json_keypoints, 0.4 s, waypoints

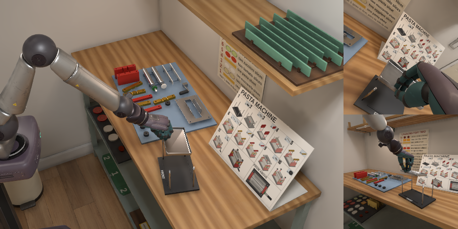R 626 10 185, 15 -1 -99, 99 4 15, 0, tips 15 42 124, 23 55 125, 5 54 125, -10 43 56, -22 42 51. Base. Camera 467 -1138 1290, 13 75 -65, 98 -18 -1
{"arm": {"points": [607.7, 10.7, 303.2, 616.2, 9.5, 183.1, 635.9, 10.3, 186.1], "thumb": [15.0, 41.6, 123.6], "index": [22.8, 54.6, 125.1], "middle": [5.4, 54.3, 125.2], "ring": [-9.9, 43.2, 55.7], "little": [-21.9, 42.1, 50.8]}, "base": [0.0, 0.0, 0.000]}

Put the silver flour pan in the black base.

{"arm": {"points": [608.9, -17.7, 289.5, 616.3, -18.7, 169.3, 636.1, -17.9, 172.1], "thumb": [17.0, 59.4, 116.4], "index": [21.0, 44.3, 120.7], "middle": [5.3, 44.7, 119.5], "ring": [-10.0, 43.5, 55.5], "little": [-21.2, 41.3, 51.5]}}
